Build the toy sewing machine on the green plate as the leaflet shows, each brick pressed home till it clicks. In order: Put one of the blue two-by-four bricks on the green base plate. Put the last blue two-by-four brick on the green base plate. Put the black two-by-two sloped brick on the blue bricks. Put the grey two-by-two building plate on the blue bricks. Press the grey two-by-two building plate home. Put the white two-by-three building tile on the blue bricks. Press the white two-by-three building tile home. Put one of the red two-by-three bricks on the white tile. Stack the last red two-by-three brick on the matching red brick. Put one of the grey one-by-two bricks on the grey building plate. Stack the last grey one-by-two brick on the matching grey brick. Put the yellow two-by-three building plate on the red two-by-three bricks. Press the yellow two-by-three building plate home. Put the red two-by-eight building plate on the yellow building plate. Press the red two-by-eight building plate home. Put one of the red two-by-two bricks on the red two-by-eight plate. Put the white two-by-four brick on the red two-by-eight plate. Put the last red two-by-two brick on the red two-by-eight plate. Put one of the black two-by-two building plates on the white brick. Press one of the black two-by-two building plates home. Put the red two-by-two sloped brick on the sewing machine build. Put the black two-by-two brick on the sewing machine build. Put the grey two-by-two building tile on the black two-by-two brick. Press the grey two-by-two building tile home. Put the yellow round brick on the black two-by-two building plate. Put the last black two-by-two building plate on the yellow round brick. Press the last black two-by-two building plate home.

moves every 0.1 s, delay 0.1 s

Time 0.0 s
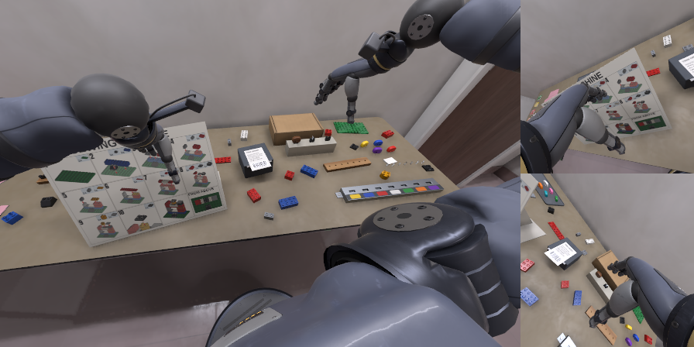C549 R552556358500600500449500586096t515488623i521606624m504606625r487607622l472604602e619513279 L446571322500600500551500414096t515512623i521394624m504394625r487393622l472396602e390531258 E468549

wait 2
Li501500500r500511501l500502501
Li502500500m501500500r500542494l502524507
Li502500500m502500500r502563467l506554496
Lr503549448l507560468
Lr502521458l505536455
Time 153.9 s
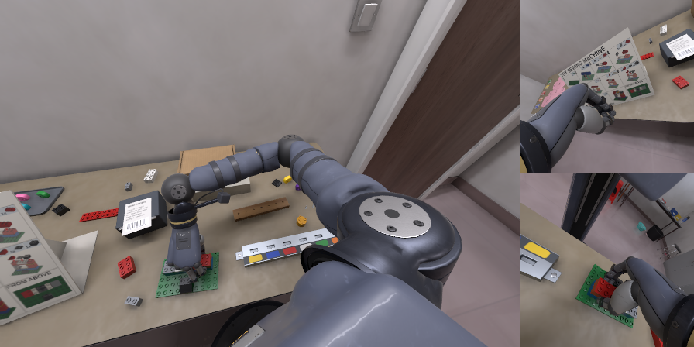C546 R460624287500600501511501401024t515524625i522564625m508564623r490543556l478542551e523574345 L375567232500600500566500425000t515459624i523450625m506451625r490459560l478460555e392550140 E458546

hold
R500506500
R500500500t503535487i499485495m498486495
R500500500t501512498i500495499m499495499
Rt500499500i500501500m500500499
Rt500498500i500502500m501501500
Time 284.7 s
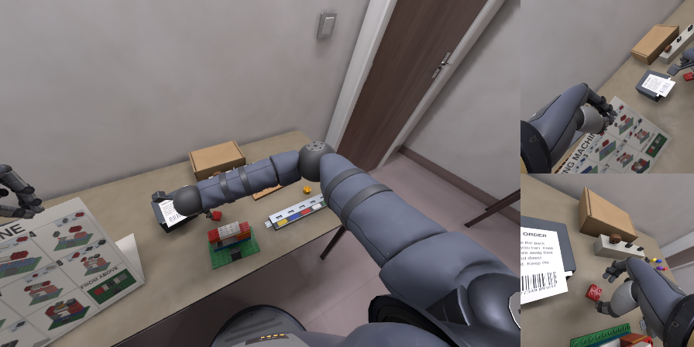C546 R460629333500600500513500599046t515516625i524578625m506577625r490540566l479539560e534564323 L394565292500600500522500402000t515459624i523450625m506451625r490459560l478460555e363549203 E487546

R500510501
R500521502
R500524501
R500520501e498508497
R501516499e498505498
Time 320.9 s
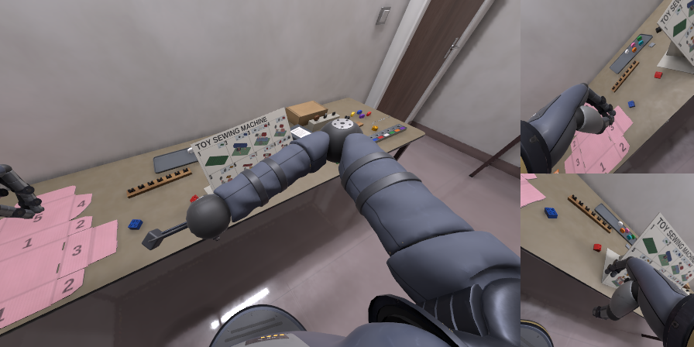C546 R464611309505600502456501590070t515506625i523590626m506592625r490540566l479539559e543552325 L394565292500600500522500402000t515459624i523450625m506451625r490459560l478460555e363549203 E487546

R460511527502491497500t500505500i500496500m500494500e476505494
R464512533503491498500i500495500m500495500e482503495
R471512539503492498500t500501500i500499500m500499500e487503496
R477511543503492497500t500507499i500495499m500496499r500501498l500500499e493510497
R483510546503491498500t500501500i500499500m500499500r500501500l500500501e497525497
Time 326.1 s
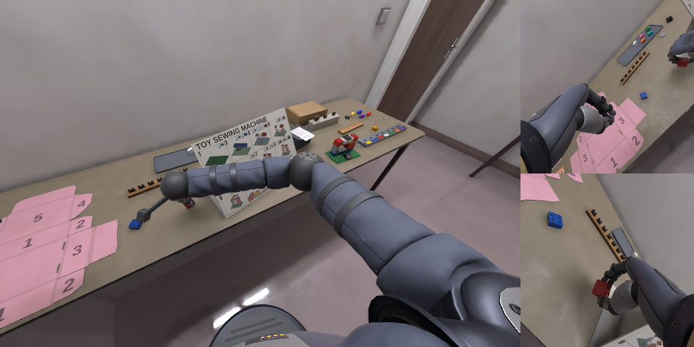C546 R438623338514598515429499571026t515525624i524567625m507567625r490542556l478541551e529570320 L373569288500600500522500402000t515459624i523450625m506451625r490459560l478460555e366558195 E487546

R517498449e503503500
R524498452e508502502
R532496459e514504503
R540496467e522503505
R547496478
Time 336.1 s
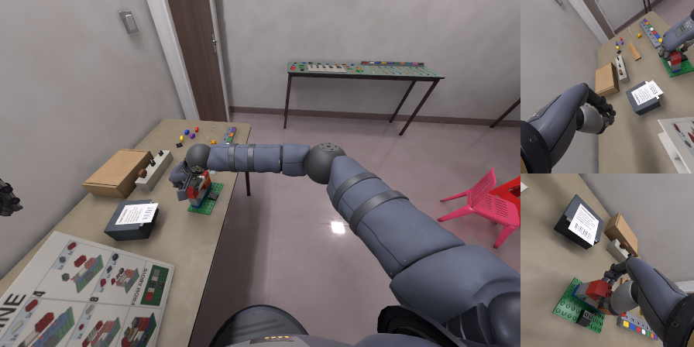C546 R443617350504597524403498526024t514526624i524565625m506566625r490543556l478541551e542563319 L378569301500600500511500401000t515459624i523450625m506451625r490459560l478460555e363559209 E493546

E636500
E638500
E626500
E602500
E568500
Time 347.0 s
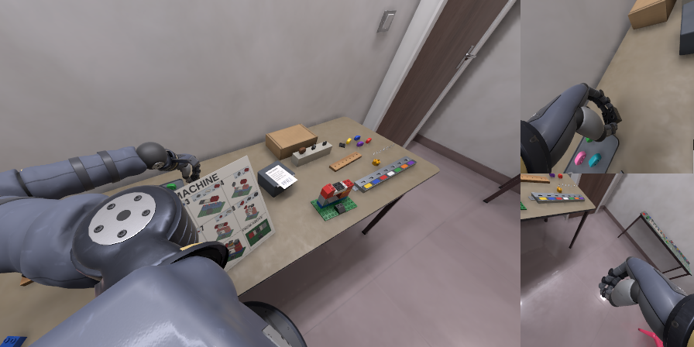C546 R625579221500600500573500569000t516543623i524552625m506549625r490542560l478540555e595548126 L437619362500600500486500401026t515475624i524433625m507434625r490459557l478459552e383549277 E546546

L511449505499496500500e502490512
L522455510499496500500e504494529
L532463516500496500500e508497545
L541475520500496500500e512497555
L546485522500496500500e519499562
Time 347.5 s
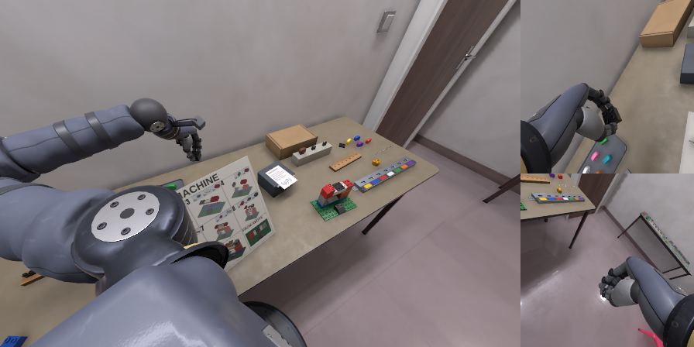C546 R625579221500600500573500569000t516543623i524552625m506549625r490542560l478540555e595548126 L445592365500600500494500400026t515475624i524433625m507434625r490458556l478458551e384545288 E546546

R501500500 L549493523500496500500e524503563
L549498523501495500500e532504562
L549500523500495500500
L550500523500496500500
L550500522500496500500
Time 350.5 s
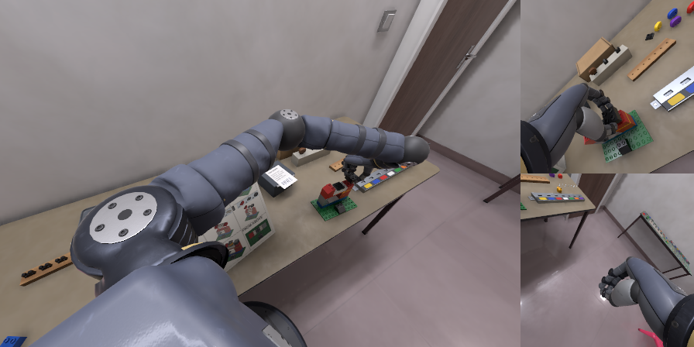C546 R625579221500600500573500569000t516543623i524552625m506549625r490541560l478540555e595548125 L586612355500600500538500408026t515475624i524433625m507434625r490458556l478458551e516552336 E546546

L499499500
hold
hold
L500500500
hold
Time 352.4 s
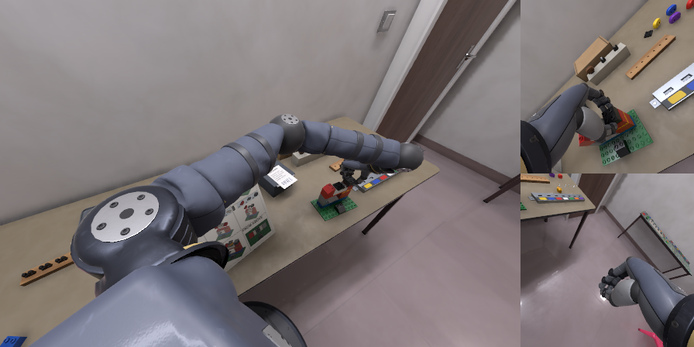C546 R625579221500600500573500569000t516543623i524552625m506549625r490542560l478540555e595548126 L586616355499600501537501407026t515475624i524433625m507434625r490458556l478458551e516554336 E546546

L500507500t504459482
L500509500m498521490
L500510500
L500511500
hold
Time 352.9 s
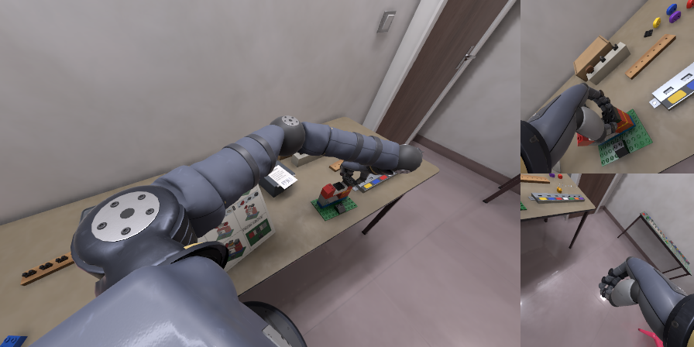C546 R625579221500600500573500569000t516543623i524552625m506549625r490541560l478540555e595548126 L586617356499600501537501407025t515474624i523434625m508434625r490457556l478458551e517555336 E546546

hold
L500510500
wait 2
L500505500
L500500500t503468488i498516495m498516493
L500500500t501489497i499506498m499506498
Lt500501500i500499500m500499500
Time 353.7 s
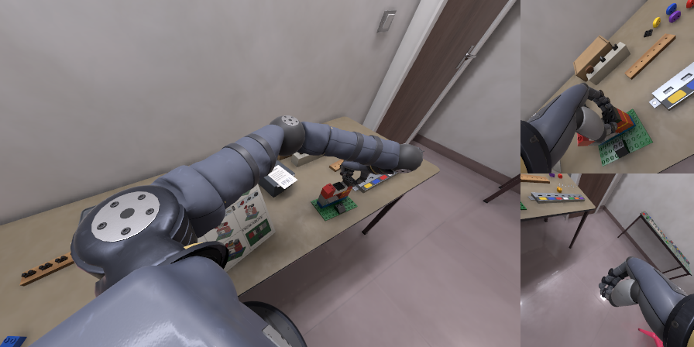C546 R625579221500600500573500569000t516543623i524552625m506549625r490542560l478540555e595548125 L586617355499600501537501407026t515474624i523434625m508434625r490457556l478458551e516555335 E546546

Lt500502500i500498500m501498500
L500500499t500503500i500497500m501497500
Lt500503500i500496500m500497500
Lt500505500i500493500m499494500r500501502l501502502
Lt500503500i500496500m499496500r500502506l501503504
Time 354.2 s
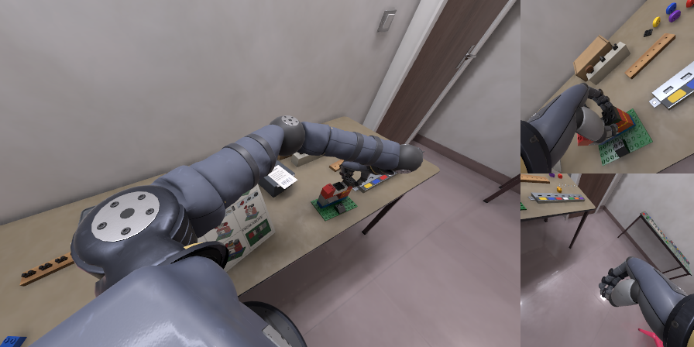C546 R625579221500600500573500569000t516543623i524552625m506549625r490541560l478540555e595548126 L586617355499600501537501407035t515479624i523429625m508429625r490457556l478458551e516555336 E546546

Lm499498500r500501505l500501504
Ll500501503
L500498501m499500500r500500502
L500488501r500500502l500500502e499489501
L499476500r500500502l500500502
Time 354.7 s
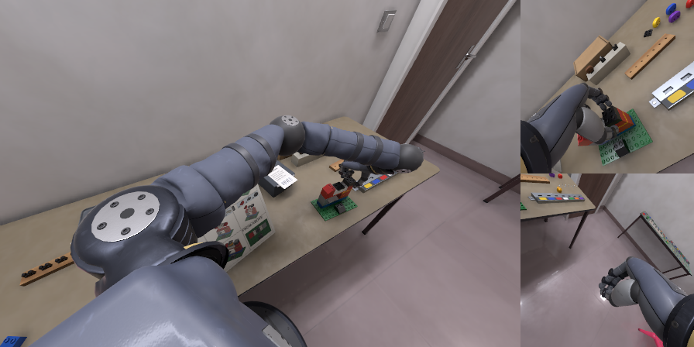C546 R625579221500600500573500569000t516543623i524552625m506549625r490541560l478540555e595548126 L586616355499600501537501407040t515481624i523425625m507426625r490459562l478461556e516555335 E546546

L499467500r500500502
L499465500499500499500l500500502
L500468500r500500502
L500476500r500501501l501500501
L500486500r500501501l501500501
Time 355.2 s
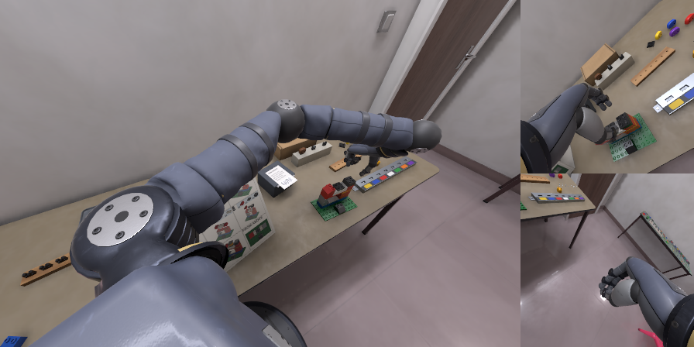C546 R625579221500600500573500569000t516543623i524552625m506549625r490541560l478540555e595548125 L586599355500600500537500407040t515481624i523425625m506426625r490459565l478461559e515546337 E546546

hold
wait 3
L500500500
Lt500503501i500496501m500504498
Lt500512502i498485502m499517487
Lt500523500i495476500m499529467
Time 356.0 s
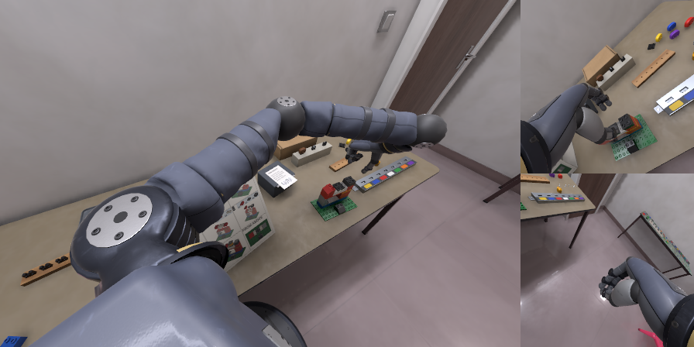C546 R625579221500600500573500569000t516543623i524552625m506549625r490541560l478540555e595548126 L586597355500600500537500407042t515483625i523423626m506429624r490460566l479461560e515545337 E546546

Lt500525498i494476497m500523459
Lt500519497i494485497m501510467
Lm501502486
Lm500501494
Lm500500497
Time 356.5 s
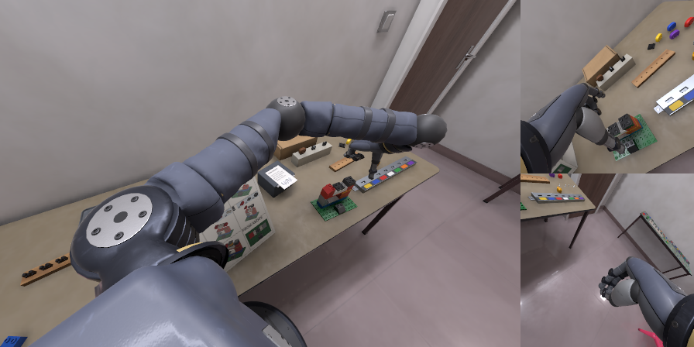C546 R625579221500600500573500569000t516543623i524552625m506549625r490541560l478540555e595548126 L586597355500600500537500407072t515512623i515394624m506457578r490460566l479461560e515545337 E546546

B500500501
B500500511
B500500528
R499500502 B500500546
L498501503 B500500556
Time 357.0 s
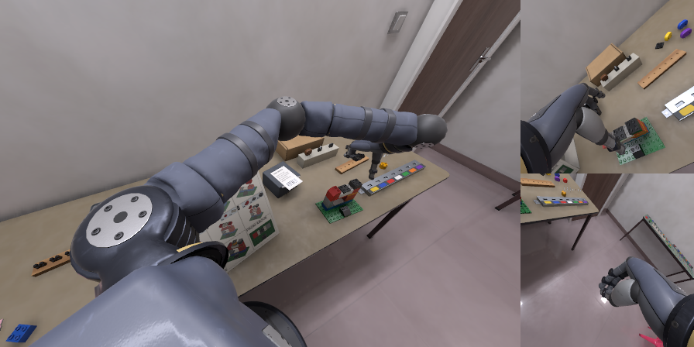C546 R625579221500600501573500569000t516543623i524552625m506549625r490541560l478540555e593548124 L586597355500600500537500407072t515513623i515395624m506456575r490460566l479461560e517545337 E546546

R499499503 B500500559
B500500554
R500500499 B500500541
L500499498 B500500522
R500500498
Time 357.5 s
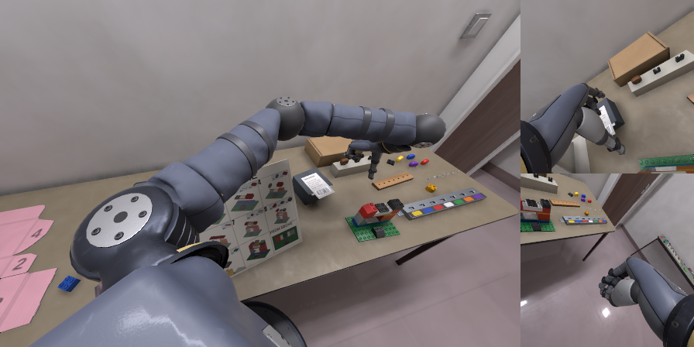C546 R625579221500600500573500569000t516543623i524552625m506549625r490542560l478540555e595548125 L586597355500600500537500407072t515513623i515395624m506456575r490460566l479461560e515545337 E546546

R501500497 L502499498
hold
L500500500
hold
hold
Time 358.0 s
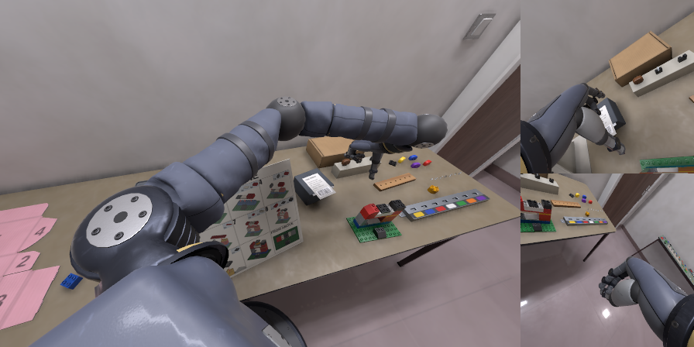C546 R625579221500600500573500569000t516543623i524552625m506549625r490542560l478540555e595548126 L586597355500600500537500407072t515513623i515395624m506456575r490460566l479461560e515545337 E546546

hold
hold
L485500507500505500500t500487502i500508502
L469500516500510500500t500484501i500511502
L459500526500514500500t500486499i500513501
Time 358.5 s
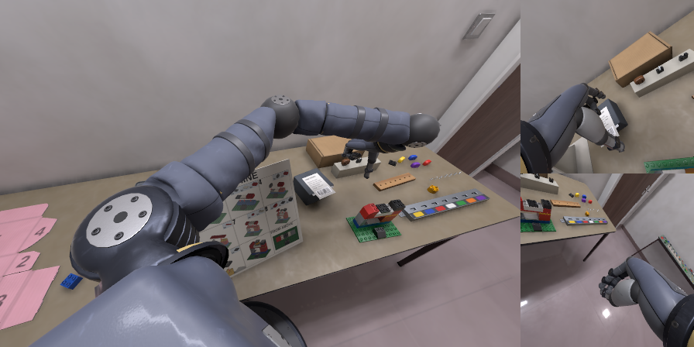C546 R625580221500600500573500569000t516543623i524552625m506549625r490542560l478540555e594548126 L581597358500600500532501405062t515505624i515400625m506456575r490460566l479461560e511545339 E546546

L456500531500516500500t500491493i500511494e443495525
L454500530500516500500t501489486i500510489e439494521
L452500525499516500500t501490485i501511483
L450500519499516500500t500494492i500508491
L447500515500516500500t499493497i500507498m500500498r500500499l500500499
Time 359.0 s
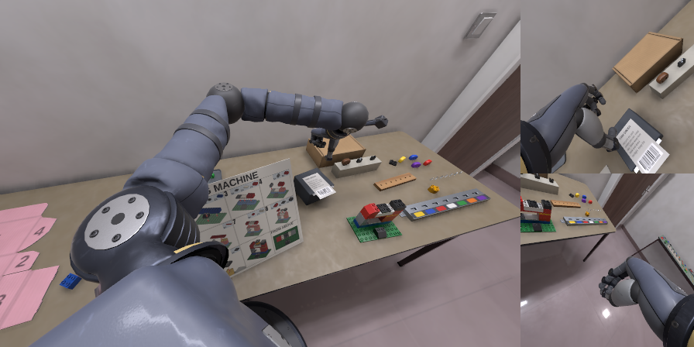C546 R625579221500600500573500569000t516543623i524552625m506549625r490542560l478540555e595548126 L559597371500600500506500400034t516486612i516419614m506456575r490460566l479461560e480543352 E546546

L446500510500516500500t500498498i500501498m500500499r499500500l500501500
L446500505500516500500t500496499i501504498m500500499r500500499l500500499e430500492
Re500498500 L446500501500516500500t501488497i502512494m500500497r500500498l500500498
L445500499500516500500t500499498i500501498m500500501r500500501l500500501
L445501499500516500500t500504499i499495500r500500501l500500501
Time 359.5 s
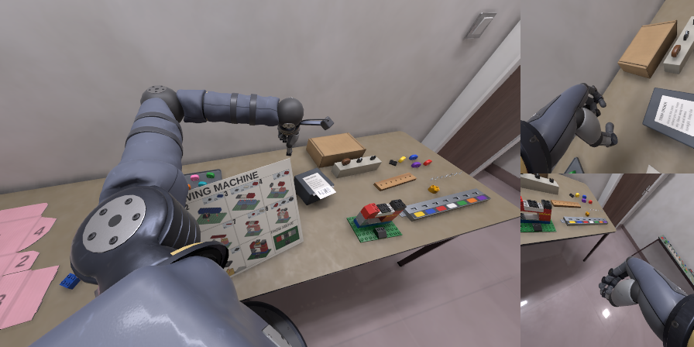C546 R625579221500600500573500569000t516543623i524552625m506549625r490542560l478540555e595548126 L527597376500600500472501404016t516475607i517432607m506456572r490460564l479461558e442544350 E546546

L444502499499516500500t500507500
L445500498499516501500
L445500497500516501500i500499500
L446500496500516500500
L445500495500516500500
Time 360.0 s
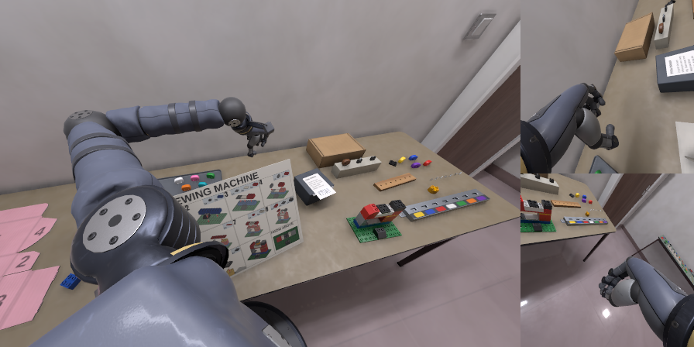C546 R625579221500600500573500569000t516543623i524552625m506549625r490542560l478540555e595548125 L500598375500600500447500415027t516482606i516424608m506456574r490460566l478461559e409549332 E546546

L446500492500517500500
L447501487500517500500e471511451
L449501482500516501500e475510451
L451501476500516501500e480510451
L455503471499517501500e484510452
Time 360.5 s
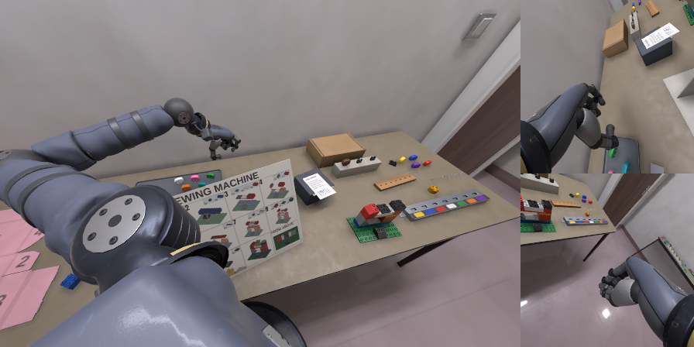C546 R625579221500600500573500569000t516543623i524552625m506549625r490542560l478540555e595548126 L468598368500600501422500437027t516482606i516424608m506456574r490460566l478461559e390554305 E546546

L459507468499517500500e489512454
L465521470500517500500e493513459
L471535475500517501500e497513469
L481545483499517501500e500512485
L489550491499517500500e502512499
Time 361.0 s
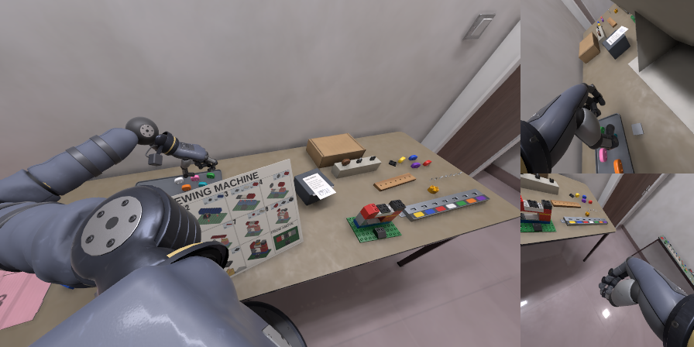C546 R625579221500600500573500569000t516543623i524552625m506549625r490542560l478540555e595548126 L449609353500600501407500464027t516482606i516424608m506456574r490460566l478461559e384561281 E546546

L495550496500515500500e503511508
L498545499500513501500e503509512
L499534500500510501500e504509513
L500522500500506500500
L500511500
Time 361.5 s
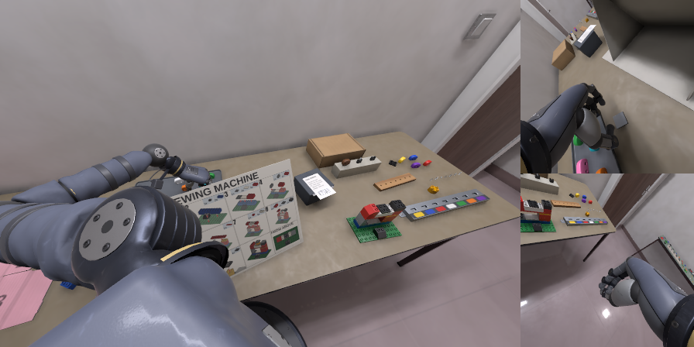C546 R625579221500600500573500569000t516543623i524552625m506549625r490542560l478540555e595548125 L447631352500600500401500487027t516482606i516424608m506456574r490460566l478461559e386567284 E546546

hold
hold
hold
hold
L500511501
L500521501
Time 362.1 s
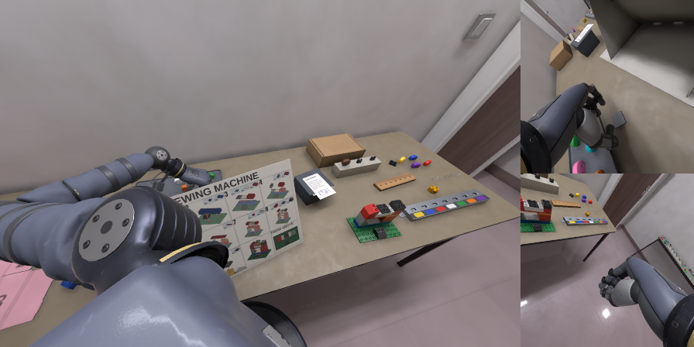C546 R625579221500600500573500569000t516543623i524552625m506549625r490542560l478540555e595548126 L447635352500600500401500489027t516482606i516424608m506456574r490460566l478461559e386568285 E546546

L500523501
L500520501
L499515501
L500509500
L500506500
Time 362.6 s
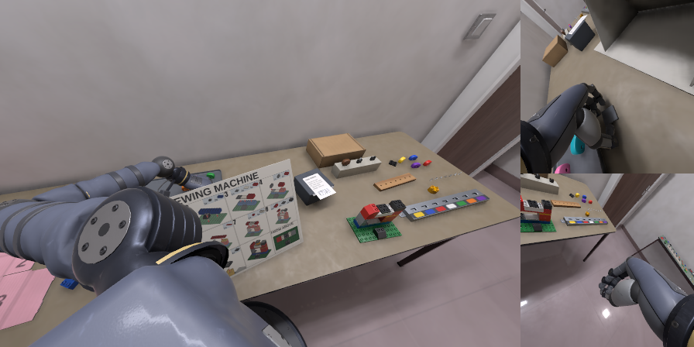C546 R625579221500600500573500569000t516543623i524552625m506549625r490542560l478540555e595548126 L446645352500600500401500489027t516482606i516424608m506456574r490460566l478461559e387571288 E546546

L500504500
hold
hold
Lt500496500i500504500
Lt501496500i501505500
Lt501496500i501505500
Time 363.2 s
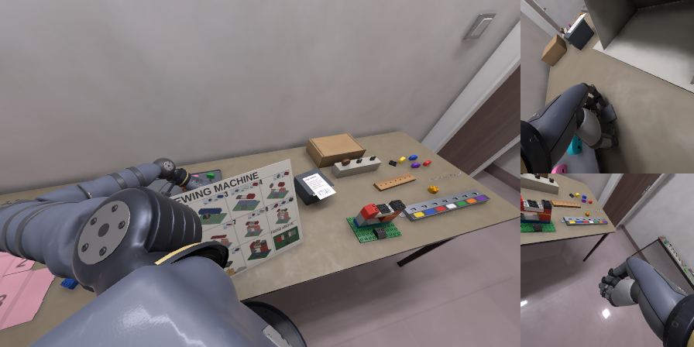C546 R625579221500600500573500569000t516543623i524552625m506549625r490542560l478540555e595548126 L447647352500600500401500489024t516480606i516426608m506456574r490460566l478461559e387571288 E546546

Li501505500
Li500505500
Lt500499500i500505500
Lt500497500i500505500
Lt500499500i500501500
Lt500497499i500502498m500500498r500499498l501500498
